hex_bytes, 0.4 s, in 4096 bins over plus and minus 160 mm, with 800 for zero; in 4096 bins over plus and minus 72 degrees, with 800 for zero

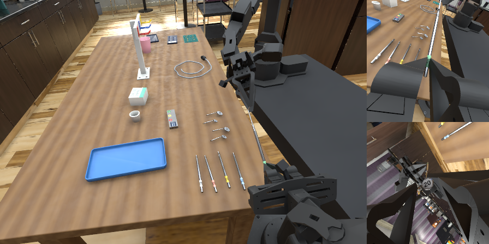R 143 317 429, 13 49 -86, 28 82 50, 37. L 156 391 289, -12 44 89, 99 -2 14, 5. Camera 1315, -5 64 76, 100 7 0

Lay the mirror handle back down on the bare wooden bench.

8117F57F480A8058696E97F87EB7F18068007FDFE8
